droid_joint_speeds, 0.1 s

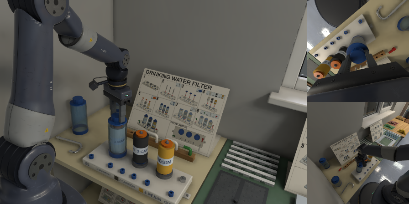R joints -2 22 99 0 60 -161, 442 9 202, 0 -1 -100, 30 96 -1, 43. Torso joints 465. Base. Camera -217 -490 686, 79 42 -45, 50 -87 6

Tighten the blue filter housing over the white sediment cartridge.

[0.00, -0.01, 0.02, 0.01, 0.01, 2.23, 0.70, 0.000, 0.000, 0.000, 0.00]
